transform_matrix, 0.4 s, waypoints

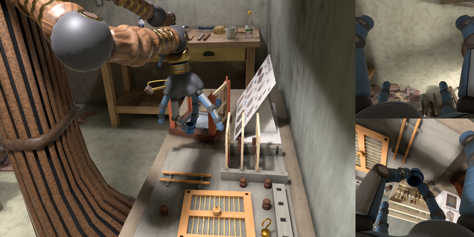R 525 -202 202, 10 -6 -99, 48 88 0, 28, tips 0 -24 178, 115 0 177, -1 24 178, -116 0 177. L 366 939 105, 0 0 -100, 67 -74 0, 195, tips 0 110 179, 110 0 179, 0 -110 179, -110 0 179. Camera 584 -1123 673, -9 89 -44, 100 7 -7
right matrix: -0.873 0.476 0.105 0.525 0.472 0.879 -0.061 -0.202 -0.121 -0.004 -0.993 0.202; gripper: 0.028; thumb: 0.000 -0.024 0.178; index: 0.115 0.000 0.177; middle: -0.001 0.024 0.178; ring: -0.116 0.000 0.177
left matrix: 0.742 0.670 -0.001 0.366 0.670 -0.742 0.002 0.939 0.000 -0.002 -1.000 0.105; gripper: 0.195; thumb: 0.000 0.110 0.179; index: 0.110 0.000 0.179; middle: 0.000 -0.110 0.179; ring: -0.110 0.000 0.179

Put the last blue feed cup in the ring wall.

right matrix: -0.869 0.483 0.105 0.562 0.479 0.876 -0.058 -0.068 -0.120 0.000 -0.993 0.253; gripper: 0.014; thumb: 0.000 -0.017 0.175; index: 0.116 0.000 0.176; middle: 0.000 0.013 0.173
left matrix: 0.742 0.670 -0.001 0.366 0.670 -0.742 0.001 0.939 0.000 -0.001 -1.000 0.105
